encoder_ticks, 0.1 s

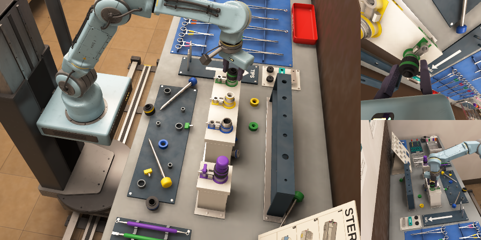R joints 13 26 22 79 -37 92 -76, 591 12 161, 1 1 -100, -84 54 0, 45. Torso joints 413. Base. Camera 606 -826 917, -12 62 -77, 98 19 0
2197,2345,2300,2941,1631,3091,1186,45,413,0,0,2048

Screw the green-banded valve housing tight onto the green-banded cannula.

2242,2346,2353,2949,1609,3094,908,45,413,0,0,2048
